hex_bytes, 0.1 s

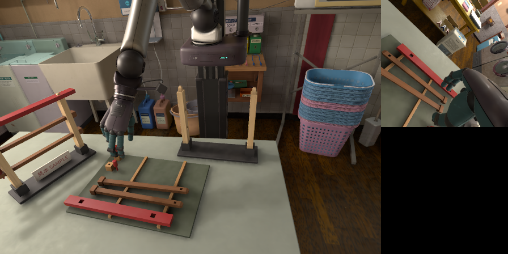R -231 416 553, -16 98 13, -26 8 -96, 56, tips 15 11 125, 23 83 126, 6 83 126, -10 40 66, -22 39 60. Base. Camera 590, -4 55 83, 100 8 0

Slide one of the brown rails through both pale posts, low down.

7A18B58FA7C480680269D800800800800800800800800800800800800800800800800800800
